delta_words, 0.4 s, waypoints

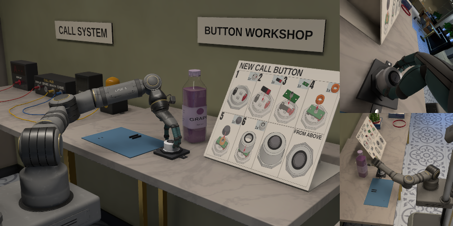R 0 472 1339, 1 100 0, 50 0 -87, 45, tips 12 9 104, 20 67 105, 5 67 105. Base. Camera 513, 0 26 96, 100 1 0

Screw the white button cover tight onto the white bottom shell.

R left 2 down 4 ccw 2 open 2t500499500i500501500m500501500 B500500500
